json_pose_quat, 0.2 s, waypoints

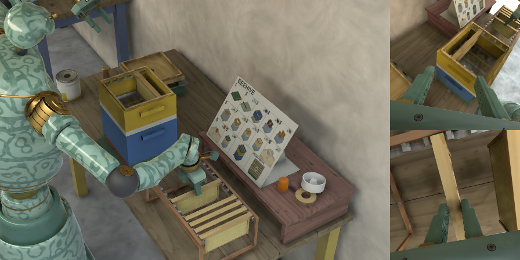R 480 -435 159, 17 0 -99, 0 -100 0, 20. L 476 250 458, 38 -66 -64, -87 -50 0, 62. Base. Camera -294 -1726 1664, 39 66 -64, 86 -51 0
{"right": {"position": [0.480, -0.435, 0.159], "rotation": [0.002, 0.997, 0.000, 0.083], "gripper": 0.020}, "left": {"position": [0.476, 0.250, 0.458], "rotation": [0.212, 0.785, -0.454, 0.364], "gripper": 0.062}, "base": [0.000, 0.000, 0.000]}

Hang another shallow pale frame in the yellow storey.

{"right": {"position": [0.480, -0.435, 0.157], "rotation": [0.002, 0.996, 0.000, 0.084]}}
